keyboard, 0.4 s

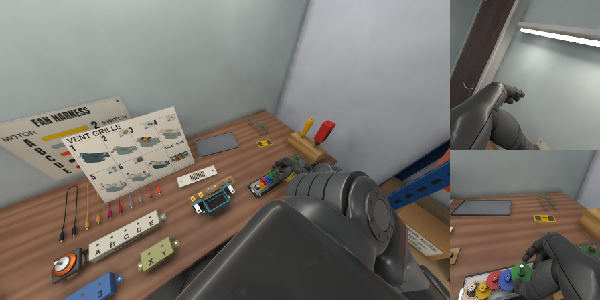R 232 583 389, -56 83 -1, -1 0 100, 20, tips 15 23 124, 15 72 125, 7 44 73, -10 41 65, -22 40 58. L -508 49 50, -33 28 90, 91 33 24, 96, tips 15 12 123, 21 -106 124, 4 -106 125, -13 -107 122, -28 -104 102. Base. Head -42 47. Camera 640, 0 73 68, 100 -1 0

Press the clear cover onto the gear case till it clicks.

R> r27 w3 z5 thumb 0 -5 0 index -1 5 0 middle 0 -1 2 little 1 -1 1
